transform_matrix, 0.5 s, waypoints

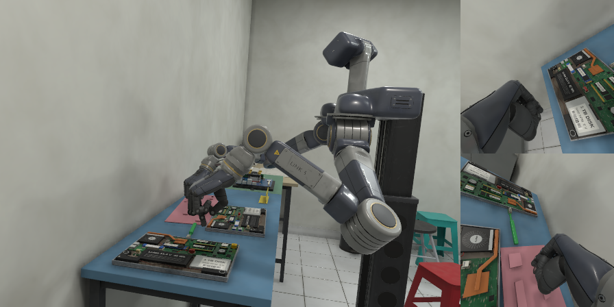R 582 -24 62, -1 6 -100, 54 84 4, 0, tips 21 44 80, 18 47 124, 6 43 74, -10 40 66, -22 38 59. L 434 426 153, 0 0 -100, -98 -20 0, 0, tips 21 -44 80, 17 -48 124, 6 -43 74, -10 -41 66, -22 -39 60. Base. Camera 259 1136 404, 17 -98 -11, -98 -18 7
right matrix: -0.841 0.541 -0.006 0.582 0.539 0.840 0.056 -0.024 0.035 0.044 -0.998 0.062; gripper: 0.000; thumb: 0.021 0.044 0.080; index: 0.018 0.047 0.124; middle: 0.006 0.043 0.074; ring: -0.010 0.040 0.066; little: -0.022 0.038 0.059
left matrix: 0.196 -0.981 0.000 0.434 -0.981 -0.196 -0.004 0.426 0.004 0.001 -1.000 0.153; gripper: 0.000; thumb: 0.021 -0.044 0.080; index: 0.017 -0.048 0.124; middle: 0.006 -0.043 0.074; ring: -0.010 -0.041 0.066; little: -0.022 -0.039 0.060
base: 0.000 0.000 0.000

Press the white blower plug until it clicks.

right matrix: -0.880 0.474 0.001 0.632 0.474 0.880 0.002 -0.031 0.000 0.002 -1.000 0.041; thumb: 0.022 0.044 0.080; index: 0.017 0.048 0.125; ring: -0.010 0.041 0.066
left matrix: 0.196 -0.981 0.000 0.433 -0.981 -0.196 -0.005 0.427 0.005 0.001 -1.000 0.153; index: 0.017 -0.047 0.124; ring: -0.010 -0.040 0.066
